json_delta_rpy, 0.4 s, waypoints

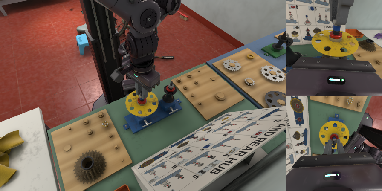R 425 -40 185, 0 0 -100, -96 -28 0, 16. L 423 -39 99, 94 -25 -21, -26 -97 0, 24. Base. Camera 746 -216 653, -53 30 -80, 49 87 0

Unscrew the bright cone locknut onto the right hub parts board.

{"right": {"position": {"x": -0.6, "y": -1.8, "z": -0.1}, "rotation": {"roll": 0.0, "pitch": 0.1, "yaw": 15.5}, "grip": 0.25}, "left": {"position": {"x": 0.1, "y": -0.6, "z": -0.2}, "rotation": {"roll": 0.4, "pitch": 0.5, "yaw": -0.3}, "grip": 0.00}, "base": {"forward": -0.2, "left": 0.1, "turn_left": 0.0}}
